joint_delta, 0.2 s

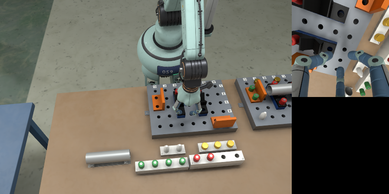R joints 0 17 117 1 40 12, 406 2 138, -1 1 -100, 98 -21 -1, 37, tips 0 -27 147, 23 14 146, -23 13 147. Torso joints 282. Base. Camera 921 -195 961, -59 4 -81, 10 99 -3

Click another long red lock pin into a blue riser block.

R495555405496533554501t500500500i500499500m500499500 B500500500
